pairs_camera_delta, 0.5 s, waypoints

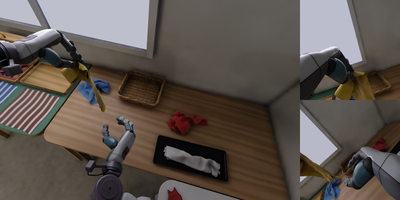R -153 103 611, -53 -47 70, 84 -41 36, 40, tips 21 28 153, 30 88 155, 6 89 155. L -255 -136 508, 35 24 91, -22 96 -17, 0, tips 21 -44 154, 30 -62 155, 6 -64 154. Base. Camera 777, 7 -58 -81

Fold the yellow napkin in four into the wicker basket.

R: position x=-46 y=-39 z=+18 rotation rx=-4.0 ry=+7.7 rz=+8.5 grip=+1 thumb thumb_x=+0 thumb_y=-1 thumb_z=+0 index index_x=+0 index_y=+1 index_z=+0 middle middle_x=+0 middle_y=+0 middle_z=+0 | L: position x=+0 y=+0 z=+0 rotation rx=-0.3 ry=+0.3 rz=-0.3 thumb thumb_x=+2 thumb_y=-18 thumb_z=-6 index index_x=-1 index_y=+10 index_z=-4 middle middle_x=+1 middle_y=+3 middle_z=-1 | base forward=+0 left=+0 turn_left=+0.0
